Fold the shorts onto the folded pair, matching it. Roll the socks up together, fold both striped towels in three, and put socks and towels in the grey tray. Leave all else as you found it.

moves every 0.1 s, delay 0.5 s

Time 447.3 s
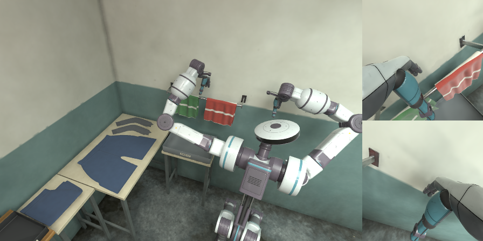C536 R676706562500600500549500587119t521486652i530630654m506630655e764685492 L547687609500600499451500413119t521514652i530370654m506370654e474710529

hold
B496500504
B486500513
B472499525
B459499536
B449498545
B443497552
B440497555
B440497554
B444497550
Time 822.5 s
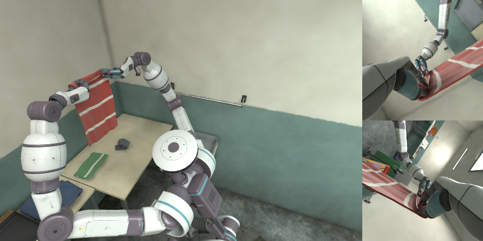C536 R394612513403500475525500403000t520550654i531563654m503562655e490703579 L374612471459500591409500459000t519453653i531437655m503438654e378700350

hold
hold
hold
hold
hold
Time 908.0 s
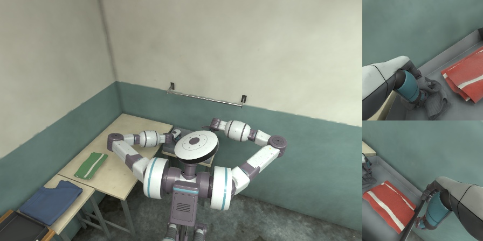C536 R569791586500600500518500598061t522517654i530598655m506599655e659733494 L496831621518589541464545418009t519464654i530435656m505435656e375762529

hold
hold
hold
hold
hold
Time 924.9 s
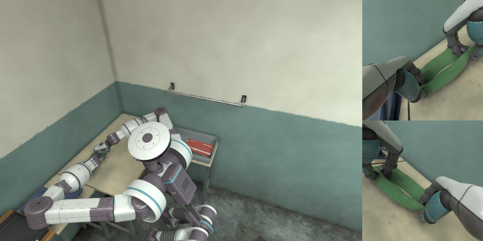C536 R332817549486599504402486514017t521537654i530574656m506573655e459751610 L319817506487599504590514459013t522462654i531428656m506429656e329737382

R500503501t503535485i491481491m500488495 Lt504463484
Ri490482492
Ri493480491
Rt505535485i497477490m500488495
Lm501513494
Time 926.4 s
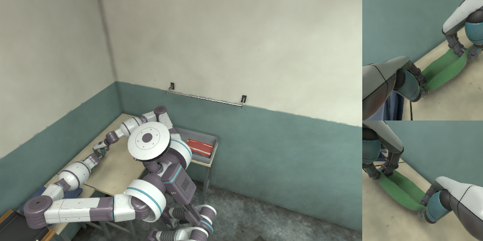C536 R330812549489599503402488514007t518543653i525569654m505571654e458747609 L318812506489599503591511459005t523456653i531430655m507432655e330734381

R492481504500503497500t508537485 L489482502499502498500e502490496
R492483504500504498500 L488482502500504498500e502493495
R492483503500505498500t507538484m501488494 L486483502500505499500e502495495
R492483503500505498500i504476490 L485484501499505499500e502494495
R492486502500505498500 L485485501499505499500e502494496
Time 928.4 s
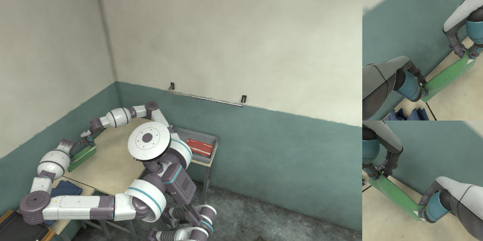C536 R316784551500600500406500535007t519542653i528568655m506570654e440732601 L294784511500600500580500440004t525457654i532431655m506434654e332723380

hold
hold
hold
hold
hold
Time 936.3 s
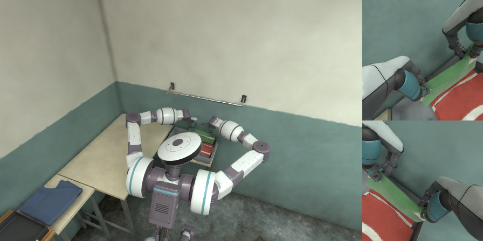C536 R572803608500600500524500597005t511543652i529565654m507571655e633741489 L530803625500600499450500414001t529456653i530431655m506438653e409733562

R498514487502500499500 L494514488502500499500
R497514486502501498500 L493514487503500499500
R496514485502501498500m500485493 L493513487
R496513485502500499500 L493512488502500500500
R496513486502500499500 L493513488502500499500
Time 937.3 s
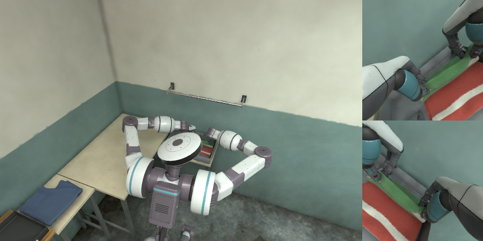C536 R568819598503600508525492597005t511543652i529565654m506571655e637749483 L526819615503600507449508414001t529456653i530431655m506438653e401742560

R498508488e503503495 L494507490
R499507491500500500500e502504496 L495505492
R500504494e502502497 L496504496
R501503496 L498502499
hold
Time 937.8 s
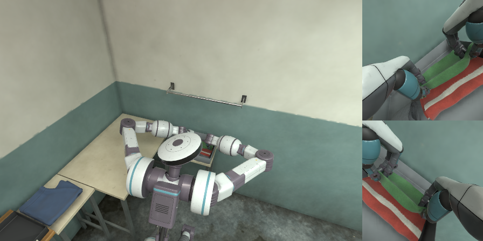C536 R564826589504599511525488596005t511543652i529565654m506571655e639753480 L523827606505599511450512415001t529456653i530430655m506438653e395746559

L499499501
hold
Lt497464484i499526488
Rt512524492i500491495m500495496 Lt495477491i499514494m500498499
R502500500499500500500t510496500i501514501m500513499 L499500501499500501500t493505499i500490499m500485501
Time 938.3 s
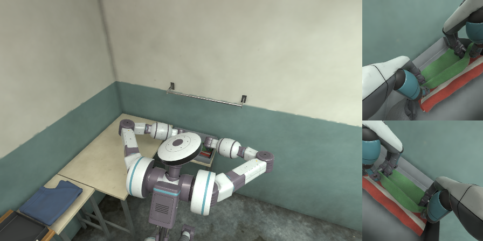C536 R563829586504599512525488596005t511543652i529565654m506571655e640755479 L522829603505599511450512415001t529456653i530430655m506438653e394747558

R502500500497500501500t510475501i501530501m500520499 L498500502498500501500t493524500i501478500m500471502
R502499500497500501500t509471501i501528500m500518499 L499500501497500501500t492529500i501473499m500474501
R500499499497500501500t505474500i500524499m500519500 L500500499497500501500t495528500i501476499m500480500
R499500498497500501500t501491499i500509499m500510500 L500499498497500501500t499511500i500490499m500488500
R499500498497500501500t500499500i500502500m500505500 L499499498498500501500t500501500
R499500498498500501500t499503500i500498500 L499500498498500501500i500502500m500497500
R499500498498500501500 L499500498498500501500
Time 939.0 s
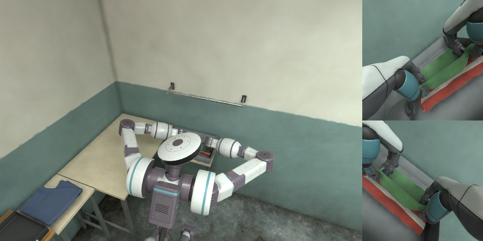C536 R564829586503600509525491596034t520532653i530585655m506586654e640754479 L521829603504600509449510414030t523467653i529416655m506418654e395747558

R499501497i500499500 L499500498
R499501497 L499500498499500501500
R499501497499500501500 L499500497
R499500498 L499500497499500500500
R499500498499500500500 L499501498499500500500
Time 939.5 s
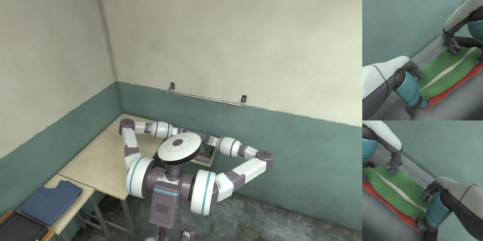C536 R563829585502600505525495597062t522516653i530599654m506599654e640754480 L521829602502600505449505414062t521483653i530401654m506401654e395746559

R499500497499500500500 L499501498499500500500
R499500497 L499500497
R499500497499500500500 L499500497499500501500
R499500497 L499500497
R499501498 L499500498
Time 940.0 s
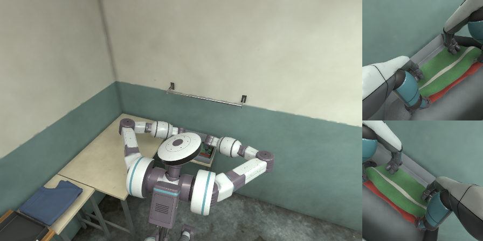C536 R563830583500600503525497597060t522518653i530598654m506598654e640754479 L520829601501600503449503414061t521483653i530401654m506402654e395746559

R499501498 L498501498
R499500497 L499501497499500500500
R499500497499500501500 L499500497
R499500497e500496500 L499500497
R499500497 L499500497e501496500
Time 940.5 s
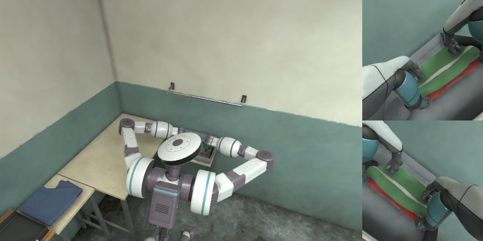C536 R562830582501600501525499597060t522518653i530598654m506599654e640754479 L520830599500600501449501414061t521483653i530401654m506402654e395745558

hold
hold
R500501500
hold
hold
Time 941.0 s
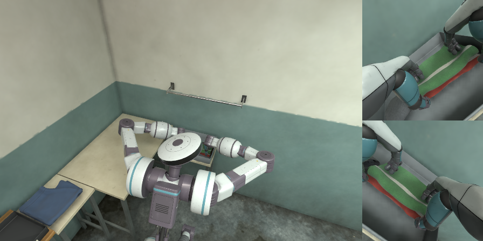C536 R561830580500600500525500597060t522518653i530598654m506599654e640753479 L519830598500600500449500414061t521483653i530401654m506402654e394745558

hold
R500494500499500500500t500503500i500497500m500497500 L500495500499500500500t500496500i500503500m500503500
R500489500498500501500t500507500i500493500m500493500 L500490500498500501500t500493500i500507500m500507500
R499488498497500501500t500510500i500490500m500490500 L499488498497500501500t500490500i500510500m500510500
R498491495496500501500t500503500i500498500m500499500 L499490495496500502500t500497500i500501500m500501500
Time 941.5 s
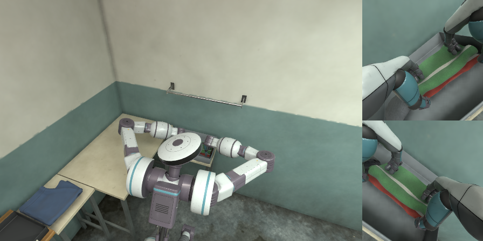C536 R561830580500600500525500597060t522518653i530598654m506599654e640753479 L519830597500600500449500414061t521483653i530402654m506402654e394745558

R497494494496500502500t500513498i500492499m500496499 L498493493496500502500t501487498i500507499m500503499
R497497493496500502500t499499500i500499500m500498500 L497497493496500502500t501500500i500501500m500501500
R497501493495500502500t499502500i500496500m500496500 L497502493495500502500t500497500i500504500m500504500
R497504494495500501500t500498501i500501501m500501501 L498504494495500501500i500502501m500503501
R498507496496500501500t501514497i500491498m500497499 L498506496497500501500t500491499i500505500m500502500
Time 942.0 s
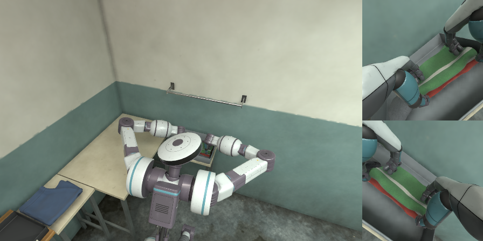C536 R561826579498600496525504597045t522526653i530590654m506591654e641751479 L518826596498600496449496414045t521475653i530410654m506410654e394742558

R499507497498500501500t500499500i500499500m500499500 L498507497498500501500t502477494i500514497m500506498
R499507496499500501500t500501500i500498500e500499500 L499507496t500499500i500501500m500501500e502499500
R498506495t499494502i500504501m500499501 L498506496t499508502i500496501
R498504495t500498501 L498504495t499514503i500492502
R498504494 L497504494
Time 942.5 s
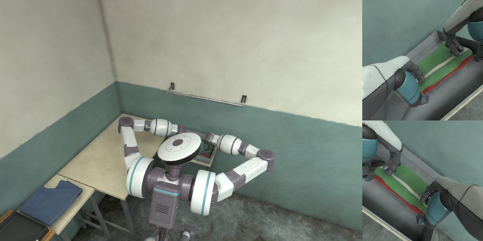C536 R559827575495599488525513596038t522530653i530587654m506589654e640751479 L517826593496599489450488414037t522470653i530413654m506412654e394741558

R498503495 L498503495t500502500i500498500
R499502497 L499502497
Ri500502501 L500501498
L500500499
hold
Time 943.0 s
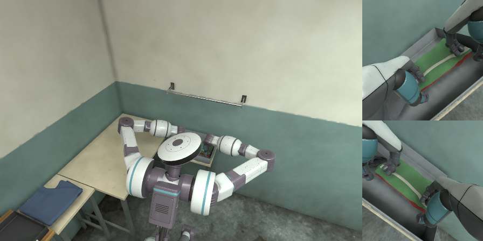C536 R558829573494599488525513596036t521530653i530586654m506586654e641751479 L516829590495599488450487415035t521470653i530414655m506413654e394742558

hold
R500498499 L500498500
R500495499 L500495500
R499492499501500499500 L500492499501500500500
R499489499502500499500 L499489499502500499500
R500485499503500499500i500499499 L499485499502500499500
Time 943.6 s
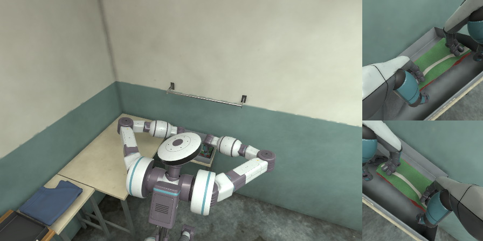C536 R558829572494599488525513596037t521529653i530587655m506587655e641751478 L515829589495599488450487415037t521471653i530413654m506413654e393742558

R500483499503500499500 L500483499502500499500
R500483500502500499500 L500482500503500499500e498490498
R500484501502500499500e500490499 L500483501503500499500i500501500e498489499
R500485502502500499500 L500485502502500499500
R500487502 L501487502
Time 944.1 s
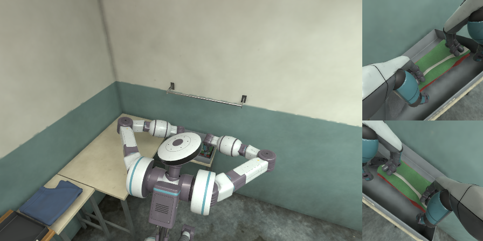C536 R558825571496599490525511596038t521529653i530588655m506587655e641749477 L515825589496599489450489414037t521471653i530413654m506413654e391740557

R501491501501500499500 L501491501501500500500
R501493501 L501494501
L500497500501500500500
L500499500
hold
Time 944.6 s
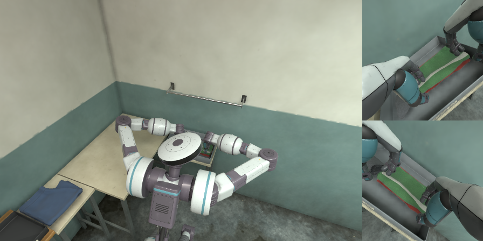C536 R558817572497600494525506597037t521529653i530587654m506587655e642746476 L515817589498600494449494414037t521471653i530413654m506413654e390737556

hold
R502501503499500501500
R503503505498500501500
R504506508496500502500
R505508511494500503500
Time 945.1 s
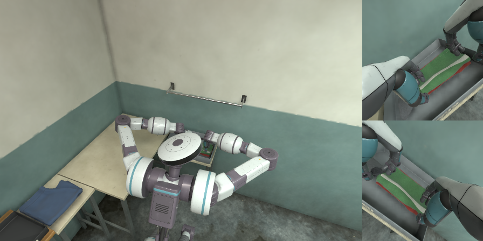C536 R558814572498600495525505597037t521529653i530587654m506587655e642745476 L516814590498600495449495414037t521471653i530414654m506413654e389736556

R507510514493500503500e496500507
R507512514492500503500
R506514514492500503500
R506515513492500503500
R505514511494500503500
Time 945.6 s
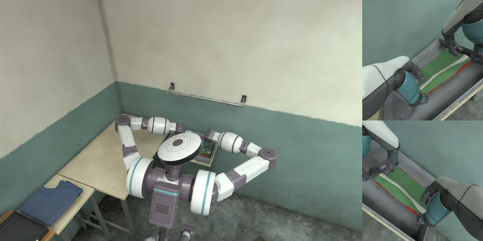C536 R559816575495599489525512596037t521529653i530587654m506587655e641746478 L516814589498600495449495414037t521471653i530414654m506413654e389736556

R503512508496500502500
R502509505498500501500
R501507503498500501500
R501507503497500501500
R501507504497500501500
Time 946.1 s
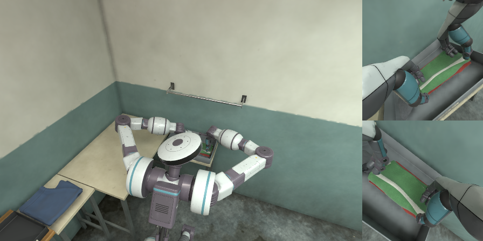C536 R563824581489596474523527593037t521529653i530587654m506587655e637748484 L516814590498600495449495414037t521471653i530414654m506413654e389735556

R502506504498500501500e498499503
R502505503
R502502505m500501500
R503502506
R503501508i500501501
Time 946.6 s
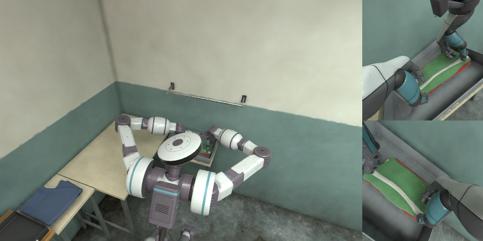C536 R563828584487594469523533592037t521529653i530587654m506586655e635751486 L516814589498600495449495414037t521471653i530414654m506413654e389735556

R503501508
R503500508m500502500
R503500507
hold
R501501501m500502501
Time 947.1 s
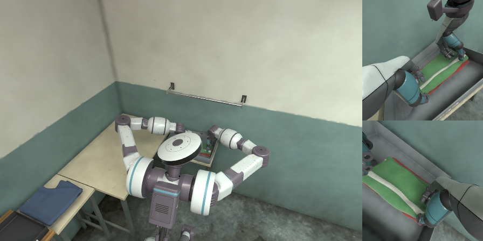C536 R565829586487594468523534591036t521529653i530586654m506586654e634751488 L516814589498600495449495414037t521471653i530414654m506413654e389735556

hold
hold
hold
R500497500501500500500
R500494500502500499500
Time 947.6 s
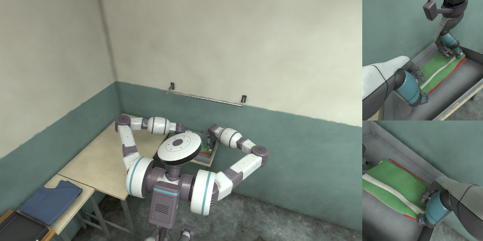C536 R566829589487594469523534591037t521529653i530586655m506587654e634751489 L516814589498600495449495414037t521471653i530414654m506413654e389736556

R499489499503500499500
R499485497504500499500m499501500
R499482496506500498500m500499500e505489493
R498481495507500497500
R497480493508500496500
R497482492509500496500
R497485493508500496500
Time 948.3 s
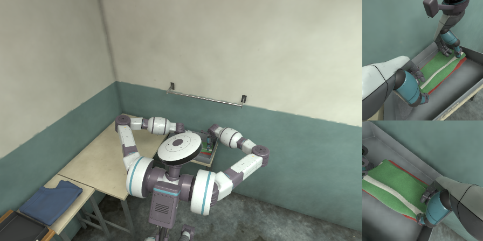C536 R566826589488595472523530593038t521529653i530587655m506588655e635749487 L516814590498600495449495414037t521471653i530414654m506413654e389736556

R497488493507500497500
R497492495505500498500
R499496496503500499500
R500498498
hold
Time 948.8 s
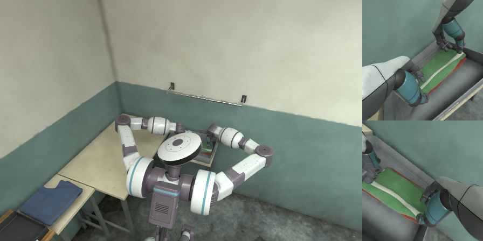C536 R565816586494599487524514596037t521529653i530587655m506587655e639745482 L516814590498600495449495414037t521471653i530414654m506413654e389736556

R499500500500500500500
hold
Rt500499500i500501500m500501500 Lt500502500i500498500m500498500
R500497499t500495500i500504500m500505500 L499497500t500505500i500494500m500495500
R500493497t500492500i500508500m500508500e501493498 L498493499t500509500i500491500m500491500
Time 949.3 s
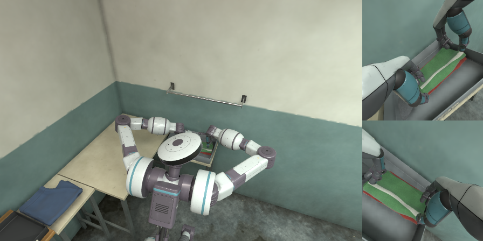C536 R564813584497600494525507597037t521529653i530587655m506587655e640744480 L516814589498600495449495414037t521471653i530414654m506413654e389736556

R499489495501500499500t500489500i500510500m500510500 L496488498t500511500i500489500m500489500
R497486492t500488500i500511500m500511500 L495485496501501500500t500512500i500489500m500489500
R496482490t500488500i500511500m500511500 L494481496t500512500i500489500m500489500e491489495
R497479489501499500500t500488500i500511500m500511500e500495497 L492479496501501499500t500511500i500489500m500489500e489488493
R497479488t500489500i500511500m500511500e503491493 L491478495t500511500i500489500m500489500
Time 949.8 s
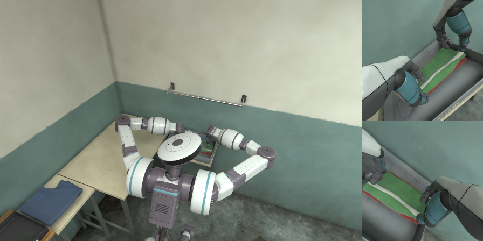C536 R564812584497600494525507597042t521527653i530589655m506590655e640743479 L515813590498600495449495414043t521474653i530410654m506410654e389735555

R496480487501499499500t500489500i500511500m500511500e503488493 L490479494501500500500t500511500i500489500m500489500
R496479486t500488500i500512500m500512500e502487493 L489479494501500500500t500512500i500489500m500489500
R495481485t500488500i500511500m500512500 L489480493501501500500t500512500i500489500m500489500e488493492
R495481485500499500500i500508499 L489480494e485494491
R495484484500499500500 L487484493499501500500
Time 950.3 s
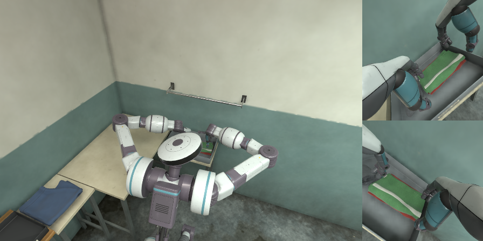C536 R562803579498600496524505597076t521510653i530606655m506606655e642739476 L512804588499600497448497415077t521491653i530393655m506393654e383730552

R496481485501499500500e504490492 L488481493500501500500
R495481484 L487482492500501500500
R494483482500499500500 L486482491500501500500
R494485482500498500500 L484484492500501500500
R495485482 L485484492500502500500
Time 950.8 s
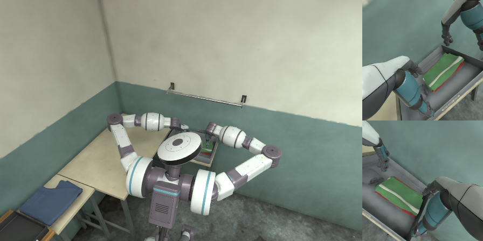C536 R560793572499600497523503597108t521494653i530622655m506622655e643735473 L506794584499600499448499415109t521507653i530378655m506378655e378727548

R495485482500499499500 L485484491
R494485481e503491492 L484485491500501500500
R494486481500499500500e502489491 L483487491
R494488483500499500500 L485488492500501500500
R495490486500499500500 L488489493e489495489
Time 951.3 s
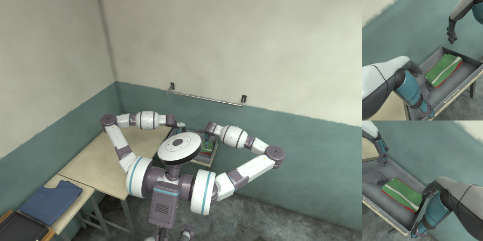C536 R557783562499600499521501598110t521493653i530623654m506623655e645731467 L498783580500600500446500416110t521508653i530377655m506377654e367724541

R497494489500499500500 L490494495
R498496492 L494496497
L497498499
L499499500
hold
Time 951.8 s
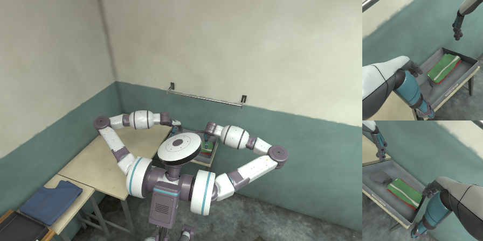C536 R554776553500600500519500598110t521493653i530623654m506623655e646727463 L490776575501600500444501417110t521508653i530377655m506377654e360724535

hold
hold
hold
hold
hold
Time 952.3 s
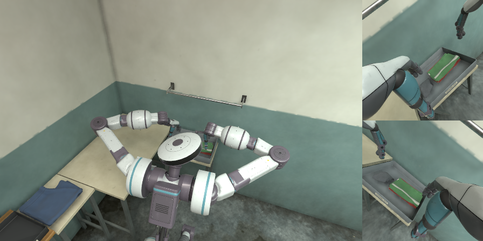C536 R553774549500600500518500598110t521493653i530623654m506623655e646726462 L487774574500600500444500417110t521508653i530377655m506377654e357723533

hold
hold
hold
hold
hold
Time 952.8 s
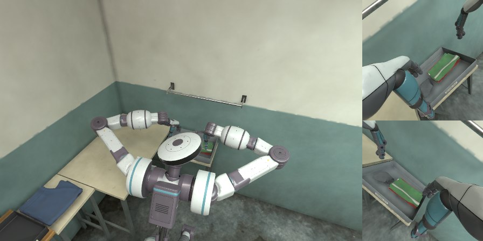C536 R553774549500600500518500598110t521493653i530623654m506623655e646726462 L487774574500600500444500417110t521508653i530377655m506377654e357723533

hold
hold
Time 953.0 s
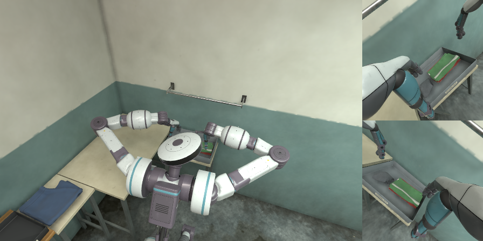C536 R553774549500600500518500598110t521493653i530623654m506623655e646726462 L487774574500600500444500417110t521508653i530377655m506377654e357723533

hold
hold
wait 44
L500500500500501500500
done
